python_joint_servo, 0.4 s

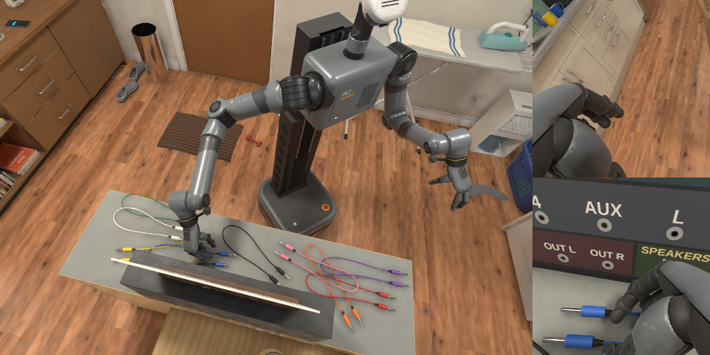R joints -45 41 39 96 83 -49 16, 253 -655 41, 31 45 -84, 65 -75 -16, 11, tips 17 27 124, 25 65 125, 6 44 74, -13 40 66. L joints 9 17 -18 125 4 -93 26, 524 187 165, 0 0 -100, -100 0 0, 96, tips 17 13 122, 29 -106 123, 6 -107 125, -18 -107 121. Torso joints 714. Base. Camera 608 -681 1076, -43 30 -85, 50 86 5
right.servo_j([-0.779, 0.722, 0.678, 1.682, 1.441, -0.852, 0.278])
right.gripper.move(0.011)
right.move_thumb(0.017, 0.027, 0.124)
right.move_index(0.025, 0.065, 0.125)
right.move_middle(0.006, 0.044, 0.074)
right.move_ring(-0.013, 0.040, 0.066)
left.servo_j([0.151, 0.293, -0.305, 2.183, 0.075, -1.626, 0.450])
left.gripper.move(0.096)
left.move_thumb(0.017, 0.013, 0.122)
left.move_index(0.029, -0.106, 0.123)
left.move_middle(0.006, -0.107, 0.125)
left.move_ring(-0.018, -0.107, 0.121)
torso.move(0.714)
base.move(0.000, 0.000, 0.000)

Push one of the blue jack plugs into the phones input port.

right.servo_j([-0.782, 0.727, 0.690, 1.679, 1.451, -0.862, 0.274])
right.move_index(0.025, 0.065, 0.124)
right.move_middle(0.006, 0.044, 0.075)
